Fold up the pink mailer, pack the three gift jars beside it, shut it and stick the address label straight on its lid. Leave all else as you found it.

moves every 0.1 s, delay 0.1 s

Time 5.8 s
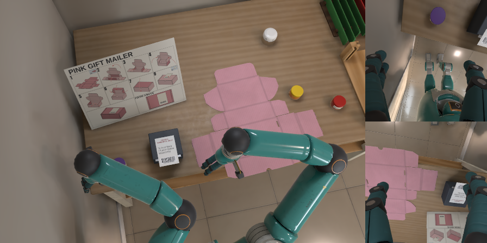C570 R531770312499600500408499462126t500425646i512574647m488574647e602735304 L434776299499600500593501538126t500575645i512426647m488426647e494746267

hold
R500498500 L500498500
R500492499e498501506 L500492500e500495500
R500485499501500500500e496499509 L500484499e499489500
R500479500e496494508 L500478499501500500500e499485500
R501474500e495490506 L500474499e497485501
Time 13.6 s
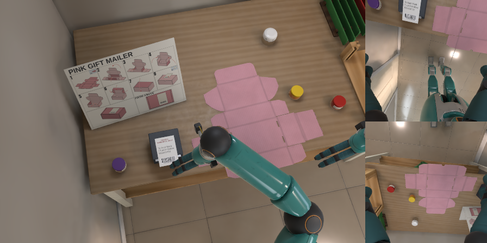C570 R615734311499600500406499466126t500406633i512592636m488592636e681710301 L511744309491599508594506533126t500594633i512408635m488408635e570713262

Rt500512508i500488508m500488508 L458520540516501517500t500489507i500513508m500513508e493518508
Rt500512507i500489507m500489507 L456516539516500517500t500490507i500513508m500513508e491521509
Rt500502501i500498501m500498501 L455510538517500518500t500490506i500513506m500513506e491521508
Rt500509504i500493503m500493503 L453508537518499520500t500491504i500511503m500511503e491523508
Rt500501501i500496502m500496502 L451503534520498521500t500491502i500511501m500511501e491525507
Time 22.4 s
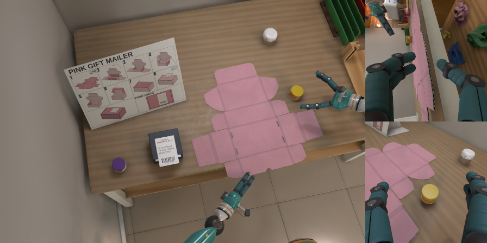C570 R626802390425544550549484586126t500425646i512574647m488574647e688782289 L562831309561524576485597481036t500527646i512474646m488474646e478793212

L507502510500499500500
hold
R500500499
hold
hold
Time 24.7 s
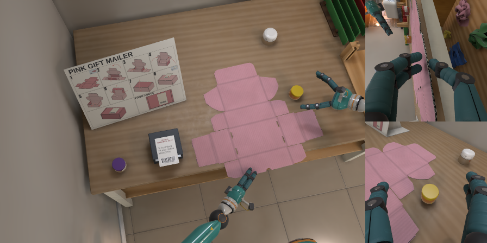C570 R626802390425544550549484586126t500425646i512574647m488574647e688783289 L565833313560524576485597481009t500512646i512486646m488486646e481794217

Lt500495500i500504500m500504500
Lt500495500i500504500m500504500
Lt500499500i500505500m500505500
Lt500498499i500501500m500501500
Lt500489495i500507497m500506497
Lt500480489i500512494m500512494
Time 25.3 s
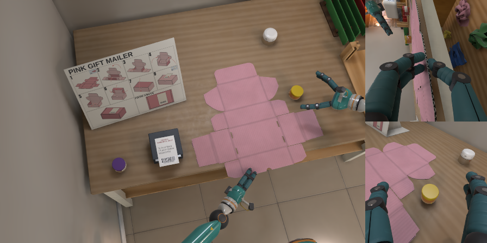C570 R626802390425544550549484586126t500425646i512574647m488574647e688783289 L565832313560524576485597481001t500508646i512490647m488490647e481794217

Lt500475485i500517491m500517491
Li500517491
Li500518492m500517492
Li500517492
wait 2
L499500490
L497500480e491494488
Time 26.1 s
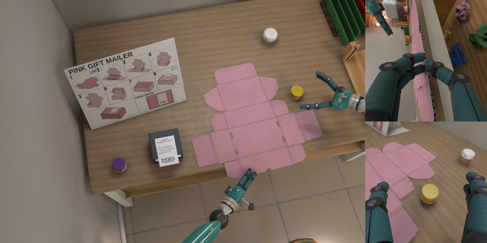C570 R626802390425544550549484586126t500425646i512574647m488574647e688783289 L565832313560524576486597481000t500506645i512491646m488491646e481794217

R500500500 L496500475500501501500e489494484
L497499476e491497482
L497501476499501500500e492500481
L496499478500501500500e493499481
L498500486e496499488
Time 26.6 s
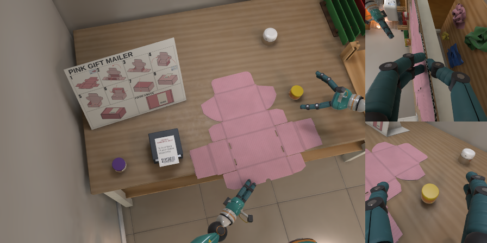C570 R626802390425544550549485586126t500425646i512574647m488574647e688782289 L564832301561524576485597481000t500506645i512491646m488492646e476792208

hold
hold
hold
L501500498
L501500495
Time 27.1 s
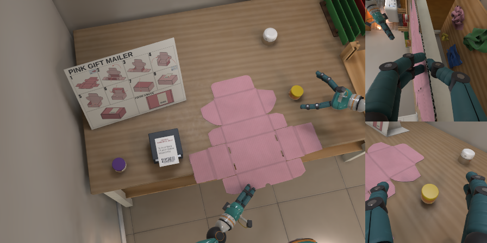C570 R626802390425544550549485586126t500425646i512574647m488574647e688782289 L563832298561524576485597481000t500506645i512491646m488492646e475792205

hold
hold
hold
L500501500
Le497494507
Le495490511
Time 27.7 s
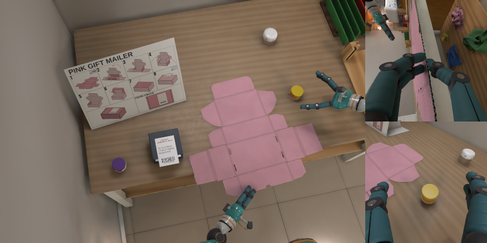C570 R626802390425544550549484586126t500425646i512574647m488574647e688782289 L563832296561524576485597481000t500506645i512491646m488492646e475792204

hold
L500500500
hold
hold
hold
L500504500504501501500
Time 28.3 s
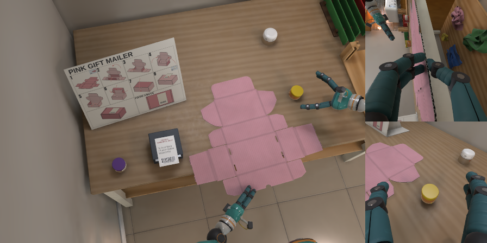C570 R626802390425544550549485586126t500425646i512574647m488574647e688782289 L563832296561524576485597481000t500506645i512491646m488492646e474790207

L500509501509501502500e518527475
R497504502501499500500 L499513500509499503500e519527477
R491513508503497500500 L498512501509499504500e512515490
R486522513504495501500 L498512502509500504500e504504504
R483524515506494501500 L499511503510500503500e501497514
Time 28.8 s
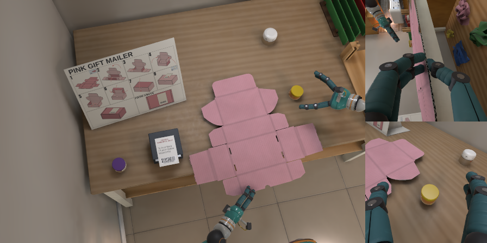C570 R624805391424543549547483587126t500425646i512574647m488574647e685784290 L563837297560516578481598494000t500506645i512491646m488492646e481800199

R480530515507494500500 L499513502511500503500e503499516
R477530511507495499500 L500511501510500503500
R476527503507497498500
R475519499506499497500
R473512497504500497500
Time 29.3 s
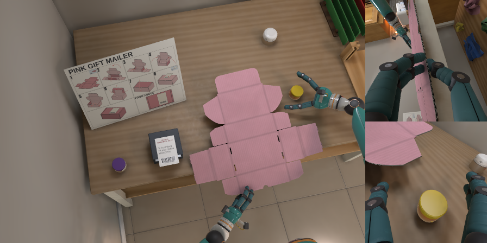C570 R611821397420537547538471588126t500425646i512574647m488574647e665786297 L563841298560505580477597511000t500506645i512491646m488492646e482800204

R471506497
R469503497501499499500
R468500497
R469499497501499500500
R476499497 L500498499497500499500
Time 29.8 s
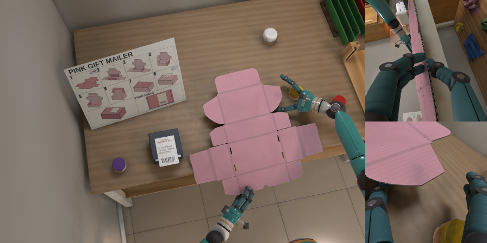C570 R596823396420538547536467587126t500425646i512574647m488574647e659788297 L563841298560505580477597511000t500506645i512491646m488492646e482800204

L500492498491500498500
R498500500 L501490498491500498500
Rt500499499 L501494499496501499500
hold
R500500500 L500499501
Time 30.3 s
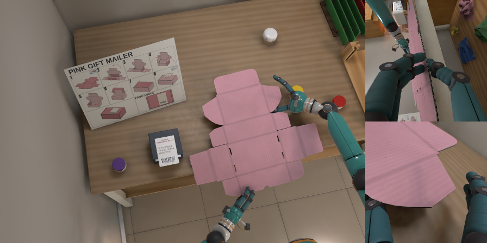C570 R590823395420537546535467587126t500425646i512574647m488574647e655788297 L563839296560511579480598501000t500506645i512491646m488492646e480799201

Rt500499499
hold
R500500500 Lt500488494i500509496m500508497
R502500502 Lt500499500i500501500m500501500
R502500503 Lt500501500i500499500m500499500
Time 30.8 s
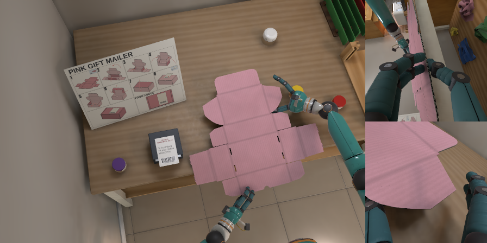C570 R590823395420537546535467588126t500425645i512574647m488574647e655788297 L563838296561511579480598501000t500507646i512491646m488492646e480799201

Lt500502500i500497500m500497500
L495500494t500503499i500496500m500496500
L487499483t500510499i500492500m500491500
L484496477496498498500t500518499i500484500m500484500
L488490480489494493500t500524500i500477500m500477501
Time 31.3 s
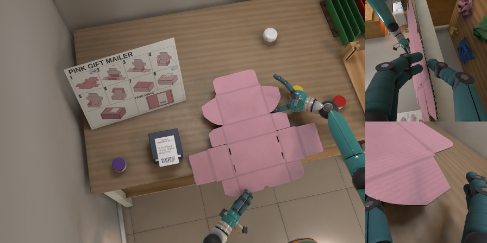C570 R591823396420537547535467587126t500424645i512574647m488574647e655787298 L559838292560512579480598501012t500514645i512485646m488485646e478797199

R501500500t500500501 L494486487488493491500t500526500i500474500m500474501e505507462
L498487494490495493500t500527500i500472500m500471500e497496489
L500491499492495495500t500524500i500475500m500475500e489487510
L500493501492495495500i500485500m500484500e488487515
Rt500501500 L500493500491495494500e489486515
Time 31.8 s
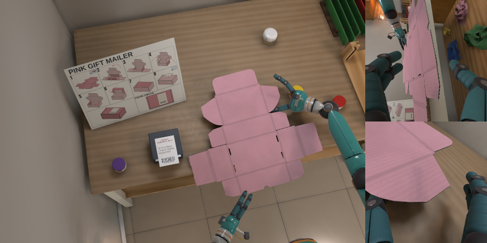C570 R591823396420537547535467587126t500424646i512574647m488574647e655787297 L557832288553521582493598480087t500552646i512448647m488448647e475795189

L501488499488493491500e487481521
Rt500501500 L501483500484491489500
L501484500482490488500t500501500
L501484501482490488500
L501484501482489488500
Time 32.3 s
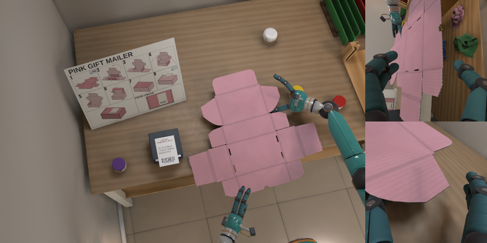C570 R591823396420537547535467587126t500425646i512574647m488574647e655787297 L557825287546534582515588455095t500557646i512445647m488444647e469785200

L502484503483489488500
L503485506485488487500
L504486509487486486500e504499519
L505488514489485486500e509506519
L506491519491484486500e516516517
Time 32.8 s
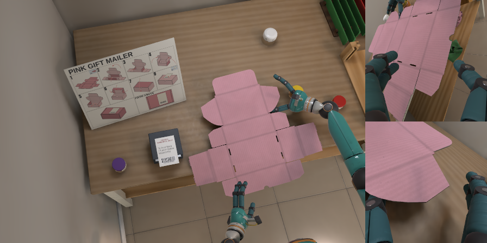C570 R591823396420537547535467587126t500425646i512574647m488574647e655787298 L558818290537548579546565439096t500557646i512445647m488444647e468780210

L508494524495482487500e523526516
L509496527498480487500e530531516
Rt500499500 L509496529499480487500
Rt500499499 L509497529499480488500
L510498529499479488500
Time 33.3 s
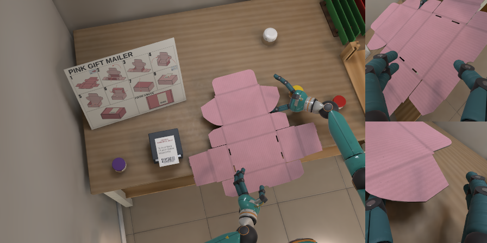C570 R591823396420537547535467587126t500425646i512574647m488574647e655787298 L562815305521547586579544457096t500557646i512445647m488444647e481792219

L510497529499479487500e542523518
R500500500 L510497529499480487500
L510497530499480488500
L510498530499480488500
L509500530500481488500e542505519
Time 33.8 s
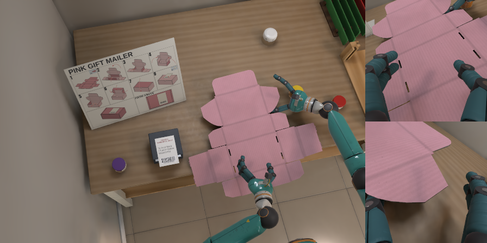C570 R591823396420537547535467587126t500424645i512574647m488574647e655787298 L568813321498548588597522490096t500557646i512445647m488444647e505804229

L506508527501485491500
Rt500501501 L502517522501490494500
L499522516501495497500
L498523512
L498524510502500500500e500501499
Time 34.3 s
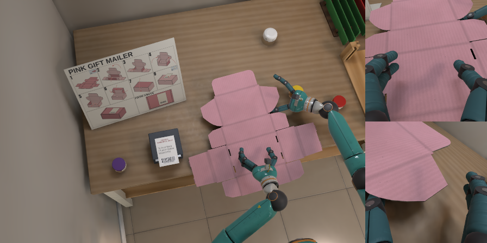C570 R591823396420537547535467587126t500425645i512574647m488574647e655787298 L569820333486549586599509511096t500557646i512445647m488444647e521807234

L498523508
L498514505
hold
L498505501499500501500
Lm500500499
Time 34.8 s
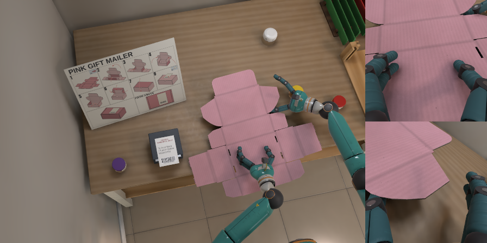C570 R591823396420537547535466587126t500426646i512574647m488574647e655787297 L569827336487546588599508511095t500557646i512445647m488444647e521807234

Lm500501499
Rt500499500 L498506500
L498508500
L498511500t500501500
L499512500
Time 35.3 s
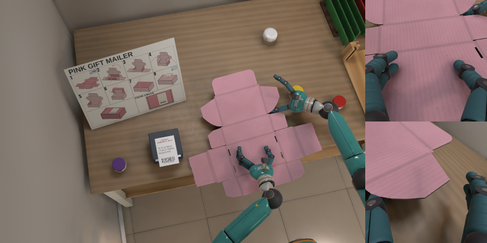C570 R591823396420537547535466587126t500424646i512574647m488574647e655787297 L569827336487546588599508510096t500557645i512445647m488443646e521807234

Rt500501500 L499513500
L498513500
R500498502499500500500 L498513499m500502501
hold
Rt500501500 Lt500502500m500503501
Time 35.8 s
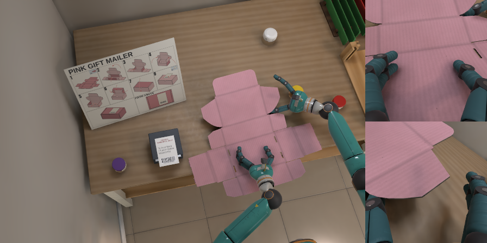C570 R591823396420537547535466587126t500424645i512574647m488574647e655787297 L569828336488545588599507510095t500556645i512445647m488442646e522808233

hold
Rt500502500 Lt500503500m500504501
R499500500496501502500
R496503497488504506500 L498515499
R492500494485504507500 Lm500505502
R488487492491497504500t500499500 Lt500504500
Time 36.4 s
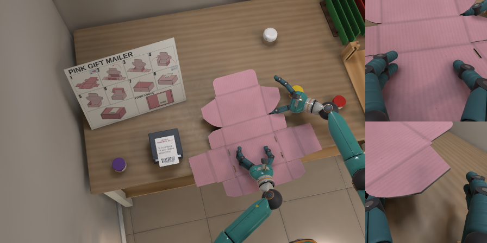C570 R591824395419537546540477589126t500427646i512574647m488574647e655788297 L569828336487545589599507510095t500555646i512445647m488442646e522808233

R487475491497490501500t500498500 L497516499
R490472487498487500500 Lt500505500m500507502
R496476481496488500500t500498500 Lt500505500m500507501
R501480477496491501500 Lt500505500
R504484474497494500500t500498499
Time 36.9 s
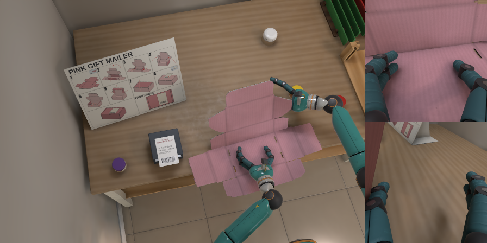C570 R587812387412538528524484596126t500426646i512574647m488574647e657784299 L569828336487544589599508511095t500556646i512445647m488443647e522808233

R507488472498496499500t500497499e531509487
R508492473499498498500e532508486 Lt500505499m500507501
R509497474499501497500
R509501475498502497500t500497499
R508503478498502497500t500498498
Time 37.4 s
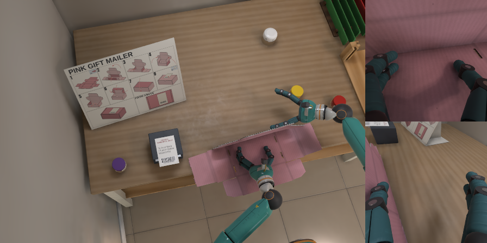C570 R590807371412541525521485597126t500425646i512574647m488574647e673789292 L569828336487544589599508511096t500557645i512445647m488443647e522808233

R506503484499502498500t500498498 Lt500505500
R503502492
R499500507500499501500
R494498530500497503500
R493500545501497504500 Lm500507500
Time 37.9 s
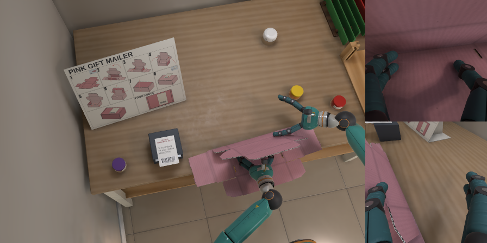C570 R592808368413543526522486597126t500424645i512574647m488574647e679791287 L569828336487544589599508511096t500557646i512445647m488444647e522808233

R498508548503500504500 Lt500506499
R509517543504503502500
R523522535505505500500 Lm500507501
R532523523507504498500t500500501
R534521508510500497500t500501501
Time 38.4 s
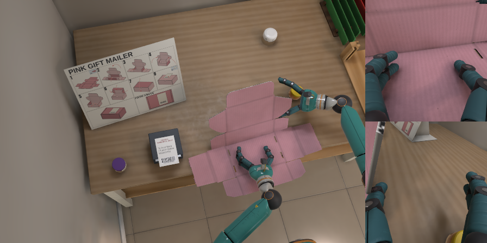C570 R597814389412537530525480595126t500424645i512574647m488574647e662784298 L569828336487544589599507511096t500558645i512445647m488444646e522808233

R528519494509496496500t500499500
R511510484505492498500 Lt500504500
R498501477501490499500
R495497473495492501500t500499499
R494495473491496502500 Lm500507502
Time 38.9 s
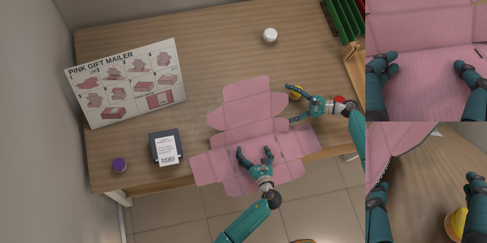C570 R604819381411538524513471595126t500425646i512574647m488574647e667787295 L569828336487544589599507511096t500557645i512445647m488444646e522808233

R488496477491498502500t500498499
R480498481492498502500
R473500486494499501500t500496499e498505497 L499517500
R476502491496500501500t500497499e497503498 Lm500508501
R487502497
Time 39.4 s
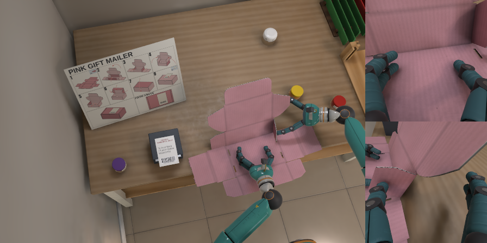C570 R595817370409538516511484598126t500424645i512574647m488574647e671792290 L569828336487544589599508511096t500557646i512445647m488443647e522808233

R502500500499502500500
R520498501500504500500
R533496500500506500500t500501500
R537495499500507500500 Lt500505499
R531495499500506500500
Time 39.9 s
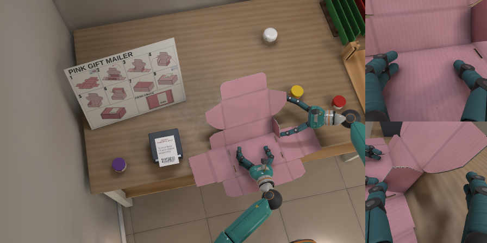C570 R603815369410538522517485597126t500424645i512574647m488574647e677793287 L569828336487544589599508511096t500557646i512445647m488444647e522808233

R516498501
hold
R500502502 Lm500509501
Lt500505500
hold
hold
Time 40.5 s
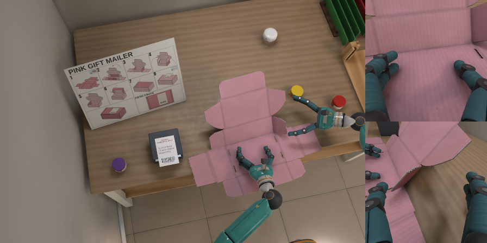C570 R609814368411538525521485597126t500424645i512574647m488574647e683793283 L569828336487544589599508511096t500557645i512445647m488444647e522808233

R500503503
hold
R500503503
hold
hold
hold
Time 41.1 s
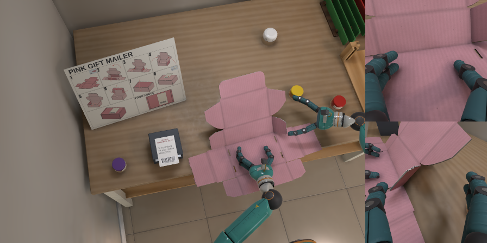C570 R609815369411538525521485597126t500424645i512574647m488574647e682793283 L569828336487544589599508511096t500557645i512445647m488444647e522808233

R514499485500503497500t500493496i500508495m500508495 L499506500
R527497468500506494500t500484490i500516489m500516489 L499496500495500501500
R531496458501507494500t500477483i500524485m500524485 L498491502490498500500e501491513
R526497457501506495500t500479484i500522485m500522485 L497488503484496498500t500501500m500502500e506485521
R514505454501505495500t500487489 L495492502480495496500t500497500m500495499e511484523
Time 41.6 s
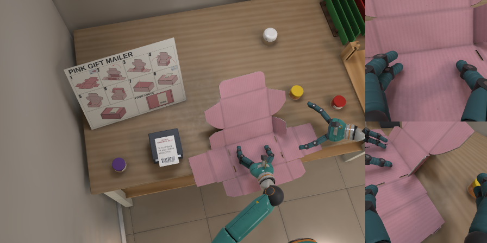C570 R620813355417544533528482594126t500407634i512592636m488592636e697794271 L568826337485554583599508512096t500561645i512445647m488451648e522807235

R502514452502504496500 L495497502478494495500t500496500m500493499e513484522
R493520453502503498500 L495499503478494495500e515482523
R487522456502502499500 L496500503479494495500m500496500e515480523
R483525463502501499500 L495505504480495496500m500498500
R480528470501501499500 L494509505483495496500
